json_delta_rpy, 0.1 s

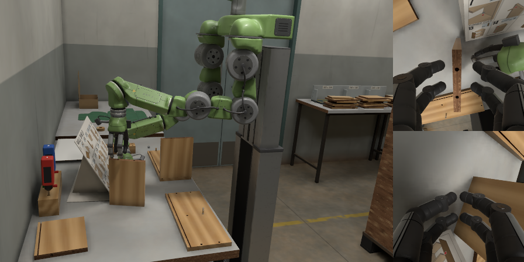R 461 2 47, -14 65 -74, -15 73 67, 3, tips 18 -10 147, 18 10 147, -18 9 147, -18 -9 147. L 515 62 229, 0 0 -100, -31 -95 0, 40, tips 19 28 146, 18 -28 147, -18 -27 146, -18 28 147. Base. Camera 584 1373 704, -27 -92 -28, -96 27 6

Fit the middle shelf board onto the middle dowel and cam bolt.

{"left": {"position": {"x": -0.3, "y": 1.4, "z": -1.4}, "grip": 0.31}}
